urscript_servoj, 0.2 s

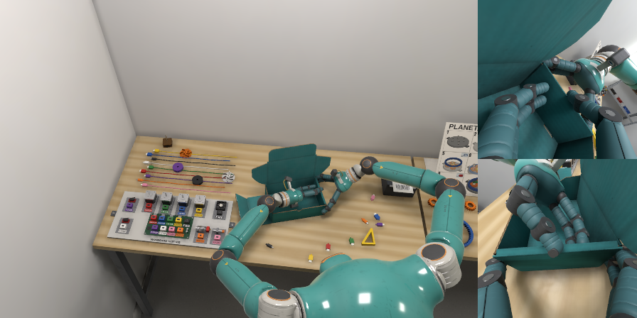R joints 76 63 -73 84 -42 46 -163, 540 -113 42, 6 79 -60, 99 -11 -3, 126, tips 0 -80 142, 12 82 141, -12 78 144. L joints 64 32 -54 78 -54 29 -114, 553 -106 67, 18 -96 -22, -64 -28 72, 29, tips 0 23 146, 12 -21 147, -12 -25 147. Torso joints 459. Base. Camera -320 407 1406, 63 -15 -76, -26 -96 -3
servoj([1.3251, 1.0940, -1.2773, 1.4705, -0.7321, 0.8098, -2.8527]) # right
rq_move(0) # right
set_thumb([0.000, -0.080, 0.142]) # right
set_index([0.012, 0.082, 0.141]) # right
set_middle([-0.012, 0.078, 0.144]) # right
servoj([1.1231, 0.5669, -0.9439, 1.3684, -0.9478, 0.5123, -1.9886]) # left
rq_move(197) # left
set_thumb([0.000, 0.023, 0.146]) # left
set_index([0.012, -0.021, 0.147]) # left
set_middle([-0.012, -0.025, 0.147]) # left
set_torso([0.459])
set_base([0.000, 0.000, 0.0000])

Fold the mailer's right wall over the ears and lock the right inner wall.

servoj([1.3278, 1.0901, -1.2787, 1.4712, -0.7320, 0.8117, -2.8499]) # right
set_thumb([0.000, -0.070, 0.146]) # right
set_index([0.012, 0.077, 0.144]) # right
set_middle([-0.012, 0.060, 0.150]) # right
servoj([1.1501, 0.5863, -0.9699, 1.3929, -0.9671, 0.4910, -1.9482]) # left
rq_move(234) # left
set_thumb([0.000, 0.008, 0.140]) # left
set_index([0.012, -0.022, 0.146]) # left
set_middle([-0.012, -0.020, 0.147]) # left
set_base([0.000, 0.000, -0.0001])
